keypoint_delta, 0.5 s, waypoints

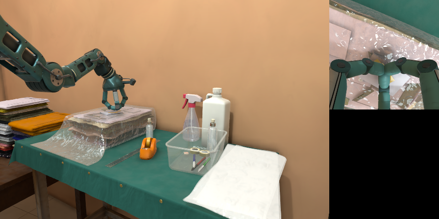R -210 222 1042, 10 99 3, -67 9 -74, 0, tips 0 -8 136, 7 4 136, -7 4 137. Camera 351, 0 21 98, 100 0 0

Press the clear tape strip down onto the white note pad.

R515507504499500500499500500t500502499i498499498m503499498
